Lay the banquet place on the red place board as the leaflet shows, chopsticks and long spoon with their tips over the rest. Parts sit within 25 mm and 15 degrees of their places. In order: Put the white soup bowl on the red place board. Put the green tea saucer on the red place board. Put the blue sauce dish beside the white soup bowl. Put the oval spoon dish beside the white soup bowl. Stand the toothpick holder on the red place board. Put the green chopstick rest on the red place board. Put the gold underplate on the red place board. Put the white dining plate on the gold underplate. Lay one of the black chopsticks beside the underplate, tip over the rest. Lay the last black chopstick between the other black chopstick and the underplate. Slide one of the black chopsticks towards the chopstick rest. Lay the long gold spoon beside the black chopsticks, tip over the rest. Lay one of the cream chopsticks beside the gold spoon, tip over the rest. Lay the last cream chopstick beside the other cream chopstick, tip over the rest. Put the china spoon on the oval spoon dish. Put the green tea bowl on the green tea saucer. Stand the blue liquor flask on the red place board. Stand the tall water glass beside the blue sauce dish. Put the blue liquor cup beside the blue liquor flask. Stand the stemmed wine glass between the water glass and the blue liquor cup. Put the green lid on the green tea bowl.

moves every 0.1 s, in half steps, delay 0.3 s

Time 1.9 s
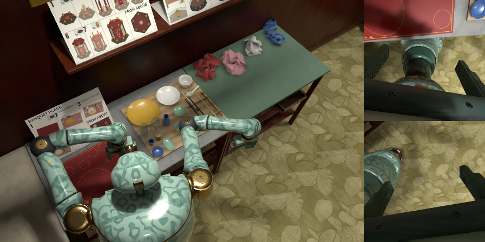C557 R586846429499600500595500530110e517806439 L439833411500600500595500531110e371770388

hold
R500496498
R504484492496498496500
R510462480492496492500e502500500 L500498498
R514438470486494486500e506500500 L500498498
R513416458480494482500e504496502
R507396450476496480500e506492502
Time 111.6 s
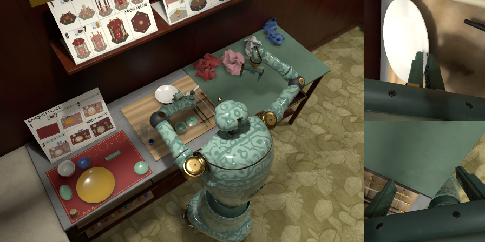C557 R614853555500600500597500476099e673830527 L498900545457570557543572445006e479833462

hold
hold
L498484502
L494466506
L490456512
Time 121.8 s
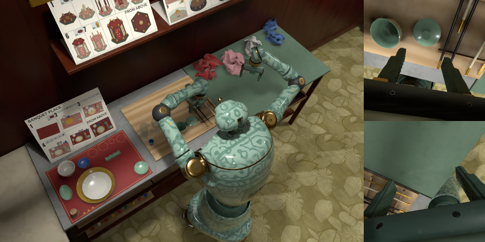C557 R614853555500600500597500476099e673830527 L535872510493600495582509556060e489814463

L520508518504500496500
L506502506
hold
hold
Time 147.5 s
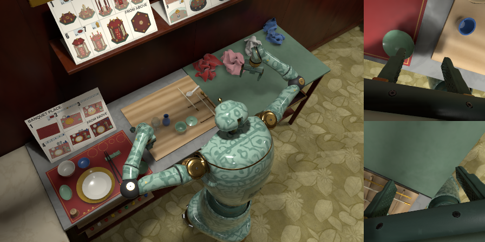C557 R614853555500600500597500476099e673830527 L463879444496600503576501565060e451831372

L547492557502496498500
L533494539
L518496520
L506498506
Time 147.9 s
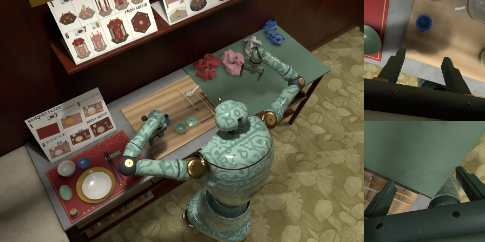C557 R614853555500600500597500476099e673830527 L477877461497600502574501567060e448821394

hold
L500498500
B500500499
B500500490
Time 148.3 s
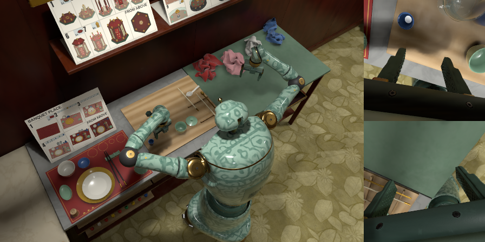C557 R614853555500600500597500476099e673830527 L481876466497600502573500568060e449818401

B499500473
B498499456
B498499445
B498499442
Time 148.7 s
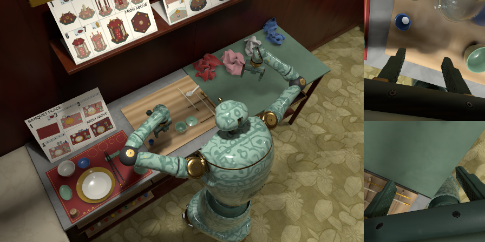C557 R617853554500600500596500474099e675830526 L482876469498600503575500567060e449818403

B498499445
B498499457
B499500474
hold
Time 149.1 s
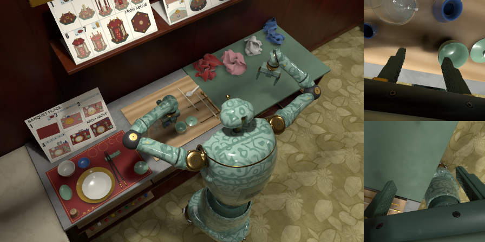C557 R641853547500600500591500458099e692830511 L494876485498600503584500554060e450818424

hold
hold
hold
L522498514500498500500
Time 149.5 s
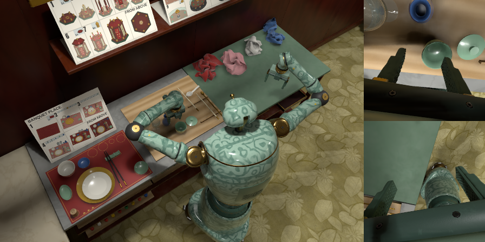C557 R650853543500600500588500453099e701830502 L500876491498600503588500548060e452818435

L545498531
L567496547500496500500
L579494557498496500500
L585492561498496498500
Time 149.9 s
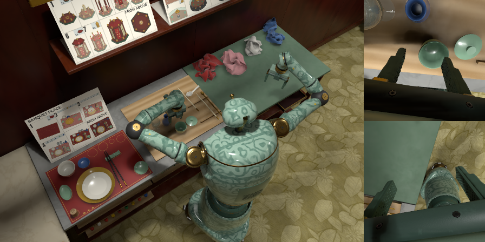C557 R650853543500600500588500453099e701830502 L503876493498600503587500549060e453817437

L589492563500494498500
L587490563502494498500
L587490561502494498500
L589492561500496498500
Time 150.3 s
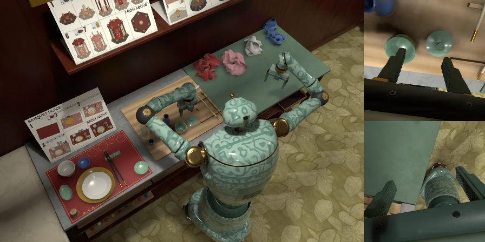C557 R650853543500600500588500453099e700830502 L520875505498600501586501552060e464812456

L587494563500496498500
L587498563500494498500
L587502563502494498500
L583512559502496498500
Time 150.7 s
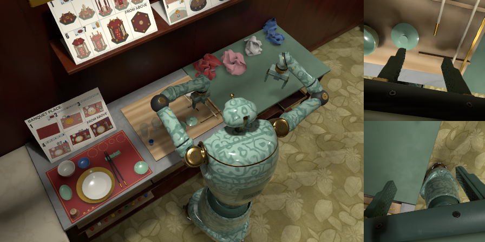C557 R650853543500600500588500453099e700830502 L539873518499600500584501555060e481809472

L575522553502496498500
L557528539
L534526525502498500500
L514516512
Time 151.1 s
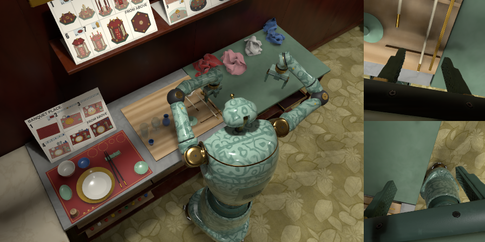C557 R650853543500600500588500453099e700830502 L560876532500600499581501558060e506813485

hold
L500500500
hold
L500502500500500500464
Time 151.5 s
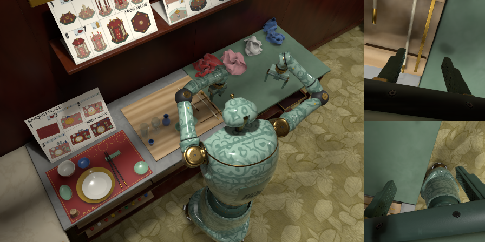C557 R650853543500600500588500453099e700830502 L564880536500600500581500559060e511816487

L496520498500502500500
L494540494
L494554494500502498500
L498558496500502498500
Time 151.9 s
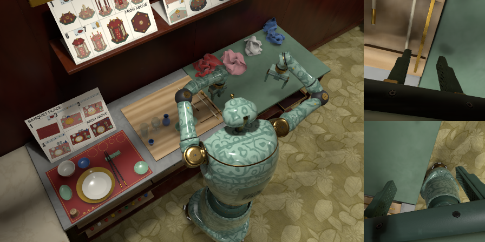C557 R650853543500600500588500453099e701830502 L564881536500600500581500559024e511817488

L500552498
L500542498
L500532498
L500528498
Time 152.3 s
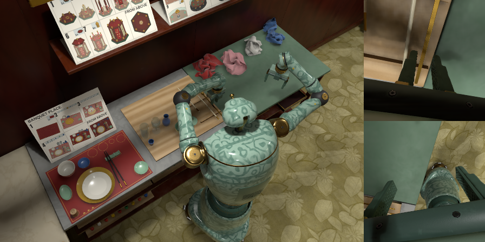C557 R650853543500600500588500453099e701830502 L563893535500600500582500558024e509824489

L500524500
L500518500
L500510498
hold
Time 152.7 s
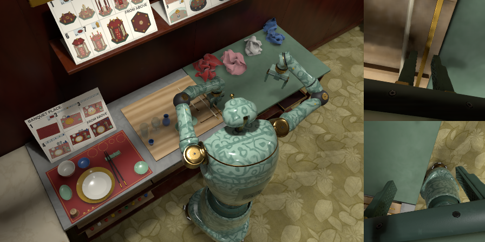C557 R650853543500600500588500453099e701830502 L563900535500600500582500558024e509828490

L500500500
L500500500502500500476
hold
hold
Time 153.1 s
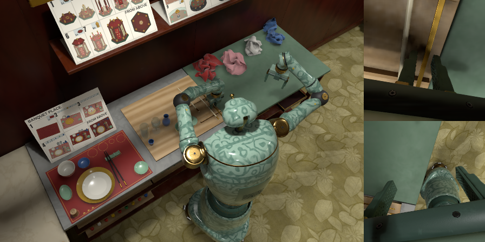C557 R650853543500600500588500453099e701830502 L563901535501600500582500558024e509829490

hold
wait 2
L496474494
L486448488
L464436471
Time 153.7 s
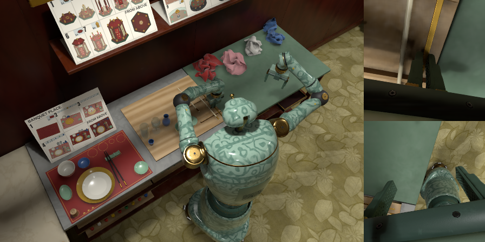C557 R650853543500600500588500453099e701830502 L563902535501600501582499558007e509829490

L443438453
L429442441
L423448437498500502500
L421456435
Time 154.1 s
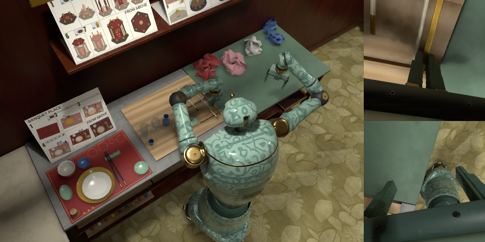C557 R650853543500600500588500453099e701830502 L558891531501600501582499558007e504823487

L419462433
L417466433498500502500
L417466433
L417468431
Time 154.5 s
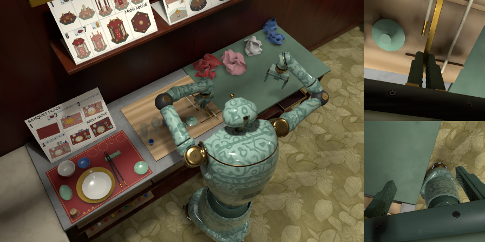C557 R650853543500600500588500453099e701830502 L541881518500600502582499558007e486813477

L417472431
L417476431500500502500e435506409
L417478431
L415480429
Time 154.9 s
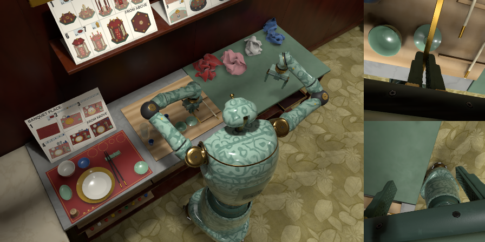C557 R650853543500600500588500453099e701830502 L523874504500600502582499557007e469808460

L415480429498498502500
L415484429
L415486431
L415490431500500502500
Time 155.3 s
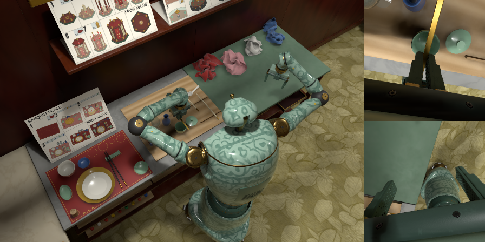C557 R650853543500600500588500453099e701830502 L505869489499600503582499558007e456811439

L413492429
L413496429
L415500429498500504500
L415502429
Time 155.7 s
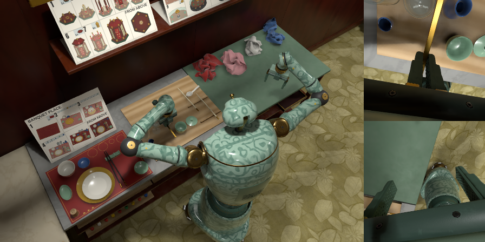C557 R650853543500600500588500453099e701830502 L486867475499600504582498558007e449819415

L415506429
L413510431
Re498500500 L413516431e527548432
L415522431498498502500
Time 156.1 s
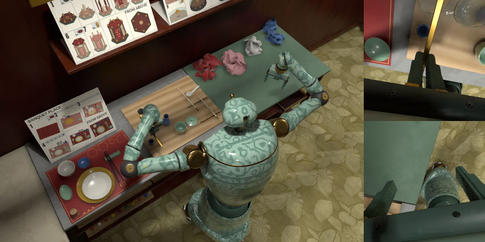C557 R650853543500600500588500453099e701830502 L468867460498600505582499558007e449834394

L417528429
L419536431500500502500e535516437
L421544435500500502500e535502443
L425552439500500504500e533514455
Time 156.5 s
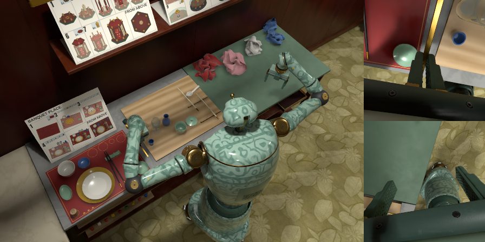C557 R650853543500600500588500453099e701830502 L450871445498600505581499558007e454846379

L431562443e530534470
L441574449e526544480
L451580459e524548486
L468568473e518542494
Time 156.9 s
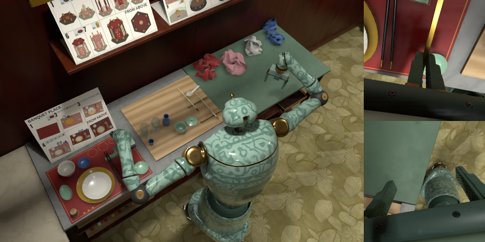C557 R650853543500600500588500453099e700831503 L433881433497600505581499558007e461850368

L482548484
L492526492
L498508496500500502500
hold
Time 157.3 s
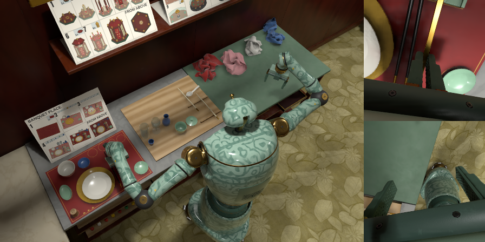C557 R650853543500600500588500453099e700830502 L424897425497600505581500558007e466860365

hold
L502512502
L504524504500498500500
L504528504
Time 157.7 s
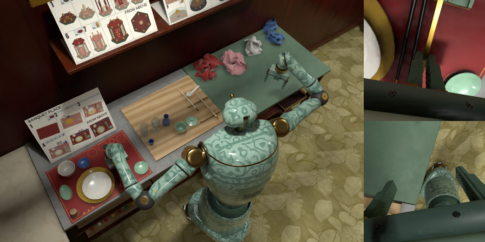C557 R650853543500600500588500453099e700830502 L423898425496600505581500558007e467861365

L504526504e506520502
L502520502
L500514500
L500508500
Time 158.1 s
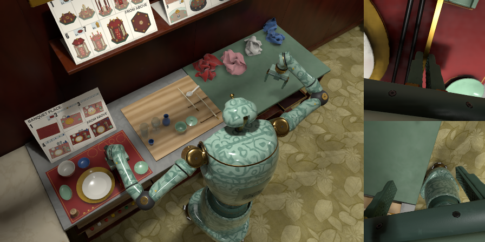C557 R650853543500600500588500453099e700830502 L424903426496600505581500559007e467862365

L502504500502500500510
L502500498500500500504
L500500498
hold
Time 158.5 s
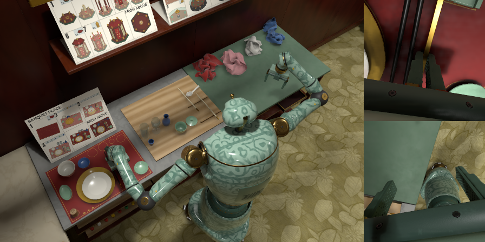C557 R650853543500600500588500453099e700830503 L424906426496600506581500559009e468865365

hold
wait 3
L502472502
L506444508
L516422520e478458508
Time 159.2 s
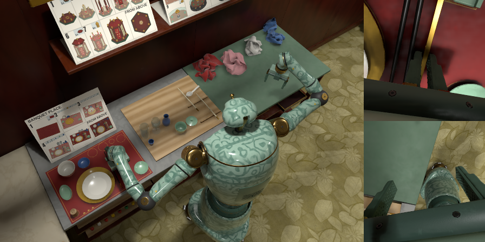C557 R650853543500600500588500453099e700830503 L424906426496600505581500559011e468865365

L527412534500500498540e474454512
L539416547498500498540e466448525
L549424557498500498540e465448533
L555434567498500496516e461450543
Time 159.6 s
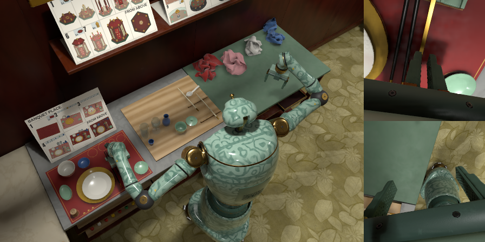C557 R650853543500600500588500453099e700831503 L427893429495600505581500559011e464856366

L559444573e461454553
L563456577498500498500e461462561
L565460579498500498500
L567466579498500496500
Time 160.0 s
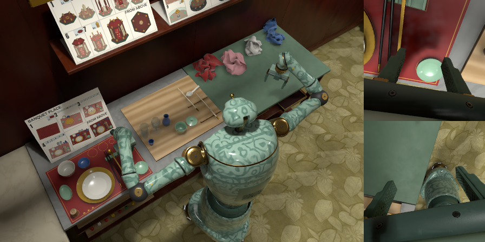C557 R650853543500600500588500453099e700830503 L437878442497600504581500559060e456846375

L567472581
L569476583500502496500
L569480583498502498500
L569484583498500498500
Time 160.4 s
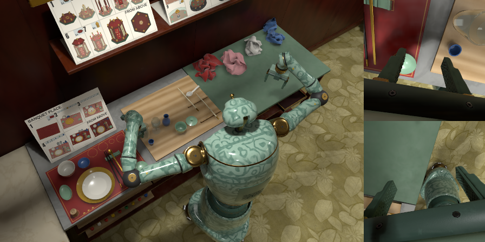C557 R650853543500600500588500453099e700830503 L450871456498600502581501559060e451839387

L569488583
L571490583500500496500
L571492585
L569496585498500498500
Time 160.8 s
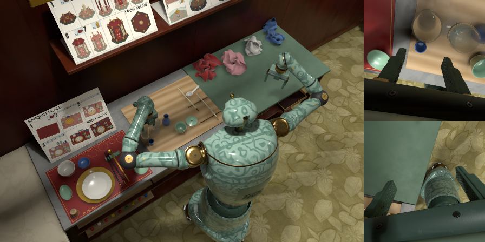C557 R650853543500600500588500453099e700830502 L465866474499600500581501558060e446832407

L569498583
L569500585500502498500
L569502585
L569506583500500498500
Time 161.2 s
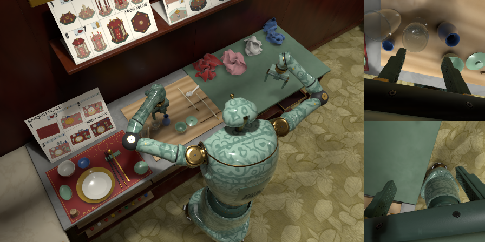C557 R650853543500600500588500453099e700830503 L480865492501600498581501558060e449826430

L569510583500500498500
L567512585500500498500
L567516583500500498500
L569520583500500498500
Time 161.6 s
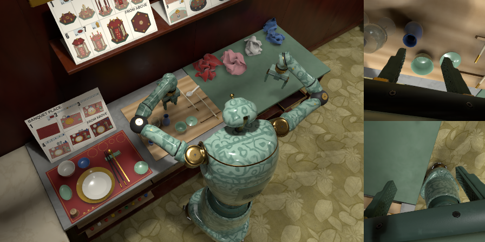C557 R650853543500600500588500453099e700830503 L496865510502600496582501558060e457822451

L567524581
L563530579502500498500
L557534571502500498500
L543534553
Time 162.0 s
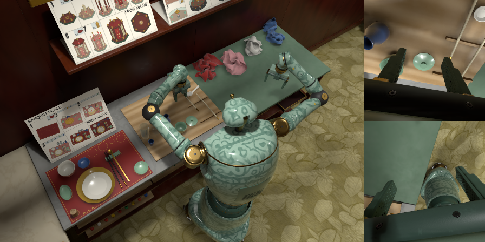C557 R650853543500600500588500453099e700830503 L511869528504600494582500557060e472823470

L527528534502500500500
L510514518
L502504506
hold
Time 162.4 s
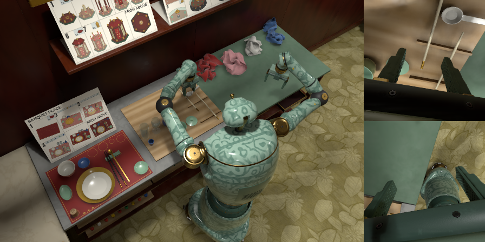C557 R650853543500600500588500453099e700830503 L523876542505600493582500557060e487828482

hold
L498522498500502502465
L498546496500504502500
L500562496
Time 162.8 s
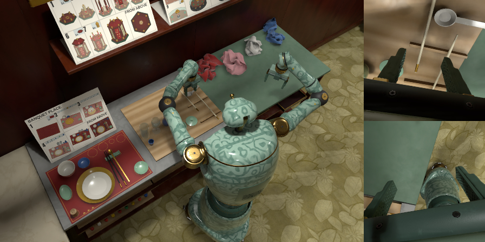C557 R650853543500600500588500453099e700830502 L525878545505600494582499557060e490829483

L500564496500502500500
L500558498
L500548498
L500538498
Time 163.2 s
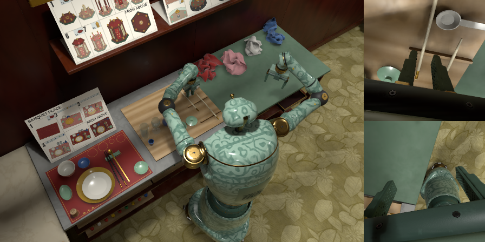C557 R650853543500600500588500453099e700830502 L525887544504600493583500556025e489834484

L500530498
L500524498
L500518500
L500510500
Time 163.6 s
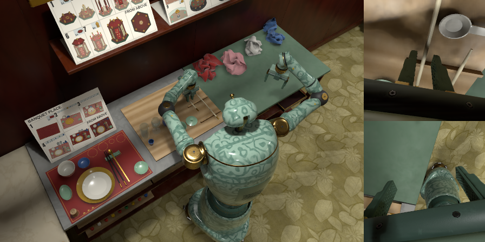C557 R650853543500600500588500453099e700830502 L525898544504600493583500556025e489841484

hold
hold
L500500498500500500476
hold
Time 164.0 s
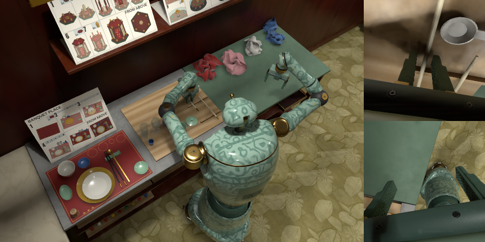C557 R650853543500600500588500453099e700830502 L525902544504600493583500555025e489843484

hold
hold
hold
hold
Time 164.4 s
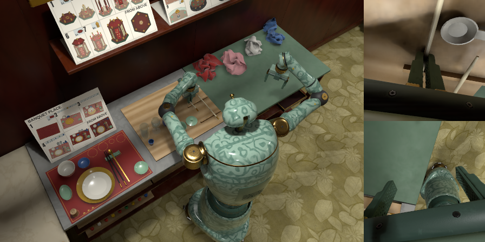C557 R650853543500600500588500453099e700830502 L525902544504600493583500555006e489844484

L496472494
L488446484
L475430466502500500500
L459424449
L449428435500498500500
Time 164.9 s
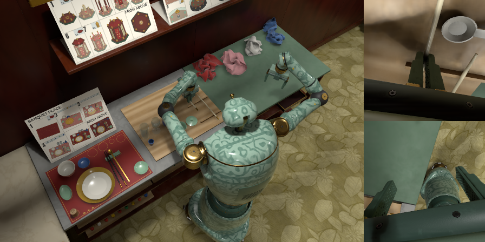C557 R650853544500600500588500453099e700830502 L524898543504600493583500555006e488842483

L443438429500498502500
L441446423
L437450421500500502500
L437458419
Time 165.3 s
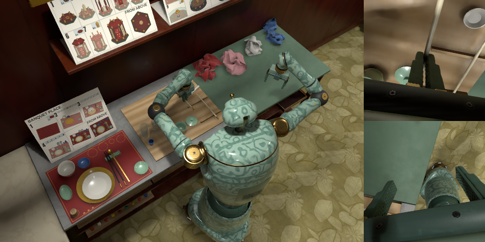C557 R650853543500600500588500453099e700830502 L513882530503600496583499556006e472830472

L435462417500498500500e445486417
L433466415500498502500e449494411
L433470415
L433474413500498502500
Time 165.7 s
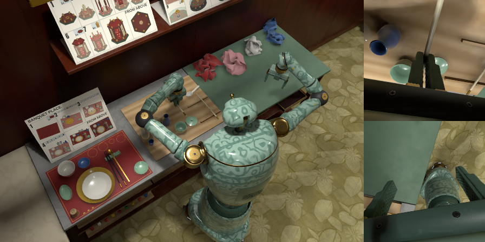C557 R650853543500600500588500453099e700831503 L499873513502600498582499557006e459825454

L433478413
L433482413500500502500
L431486413500500502500
L431490413500498502500
